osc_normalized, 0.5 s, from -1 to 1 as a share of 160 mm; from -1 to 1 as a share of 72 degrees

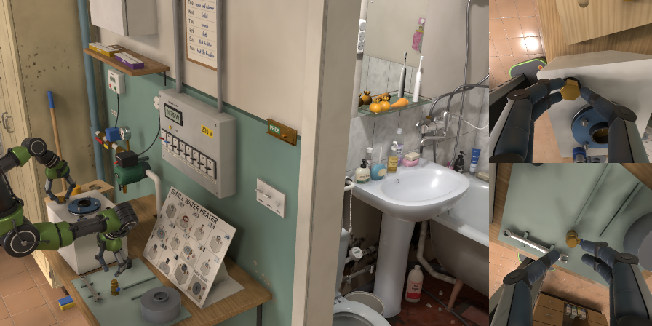R 457 -208 109, 0 0 -100, 37 -93 0, 32, tips 0 -25 146, 12 24 146, -12 24 147. L 516 202 226, 0 0 -100, 93 -36 0, 23, tips 0 22 145, 12 -18 146, -12 -18 145. Base. Camera -408 -1610 1207, 68 62 -40, 67 -74 1

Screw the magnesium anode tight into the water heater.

[0.001, 0.002, 0.000, 0.000, 0.000, 0.000, 0.49, 0.000, 0.000, 0.000, 0.000, 0.000, 0.000, 0.000, 0.000, 0.000, 0.001, 0.003, -0.002, 0.000, 0.003, -0.746, 0.91, 0.000, -0.021, -0.007, 0.000, 0.020, -0.004, 0.000, 0.018, -0.004, 0.000, 0.000, 0.000]
